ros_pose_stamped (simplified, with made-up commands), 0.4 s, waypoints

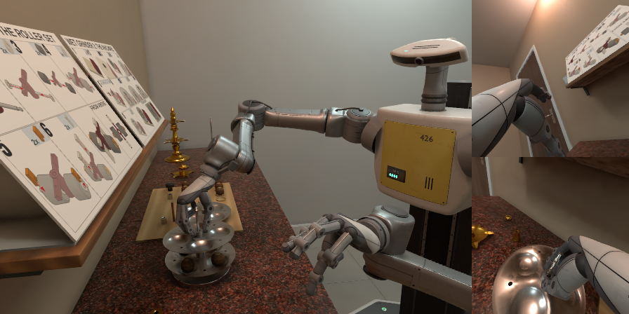R 734 -208 122, 3 26 -97, 99 -11 0, 18, tips 16 32 134, 25 67 136, 7 66 135, -11 47 60. L 722 213 237, 89 2 -46, -44 -23 -87, 104, tips 9 10 133, 25 -111 135, 7 -113 136, -11 -44 71. Base. Camera 1027 575 558, -46 -85 -27, -87 49 -5
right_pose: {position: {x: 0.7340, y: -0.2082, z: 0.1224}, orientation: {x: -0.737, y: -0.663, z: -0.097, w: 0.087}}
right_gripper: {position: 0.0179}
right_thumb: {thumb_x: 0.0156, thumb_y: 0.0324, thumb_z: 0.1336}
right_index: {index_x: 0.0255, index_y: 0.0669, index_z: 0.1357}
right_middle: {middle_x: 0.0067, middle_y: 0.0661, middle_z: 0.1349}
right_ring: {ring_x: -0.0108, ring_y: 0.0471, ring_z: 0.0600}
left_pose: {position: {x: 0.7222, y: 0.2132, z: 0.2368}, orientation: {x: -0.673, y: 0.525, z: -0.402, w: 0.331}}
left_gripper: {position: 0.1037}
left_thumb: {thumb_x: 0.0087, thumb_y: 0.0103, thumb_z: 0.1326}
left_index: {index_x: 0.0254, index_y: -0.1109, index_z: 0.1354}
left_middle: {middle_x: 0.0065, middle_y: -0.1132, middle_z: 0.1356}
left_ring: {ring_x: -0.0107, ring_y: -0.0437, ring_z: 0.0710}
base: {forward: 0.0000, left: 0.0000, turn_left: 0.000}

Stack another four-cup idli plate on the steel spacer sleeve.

right_pose: {position: {x: 0.7338, y: -0.2082, z: 0.1110}, orientation: {x: -0.737, y: -0.663, z: -0.098, w: 0.087}}
right_gripper: {position: 0.0027}
right_thumb: {thumb_x: 0.0146, thumb_y: 0.0424, thumb_z: 0.1306}
right_index: {index_x: 0.0245, index_y: 0.0609, index_z: 0.1337}
right_middle: {middle_x: 0.0067, middle_y: 0.0621, middle_z: 0.1339}
right_ring: {ring_x: -0.0108, ring_y: 0.0472, ring_z: 0.0600}
left_pose: {position: {x: 0.7221, y: 0.2134, z: 0.2371}, orientation: {x: -0.673, y: 0.525, z: -0.402, w: 0.331}}
left_thumb: {thumb_x: 0.0086, thumb_y: 0.0103, thumb_z: 0.1331}
left_index: {index_x: 0.0261, index_y: -0.1128, index_z: 0.1346}
left_middle: {middle_x: 0.0061, middle_y: -0.1127, middle_z: 0.1358}
left_ring: {ring_x: -0.0107, ring_y: -0.0436, ring_z: 0.0708}
